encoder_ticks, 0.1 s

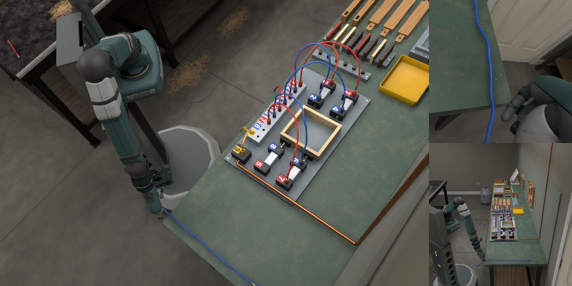R joints 96 46 113 0 5, 28 -489 843, 8 26 -96, -17 -95 -27, 20, tips 17 22 106, 17 71 108, 7 44 74. Torso joints 694. Base. Camera 327 -1014 2100, -3 50 -87, 96 -22 -16
3139,2566,3330,2050,2104,20,17,22,106,17,71,108,7,44,74,694,0,0,2048

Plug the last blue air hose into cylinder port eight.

3167,2589,3311,2082,2165,18,16,23,107,17,68,108,7,44,74,694,0,0,2048
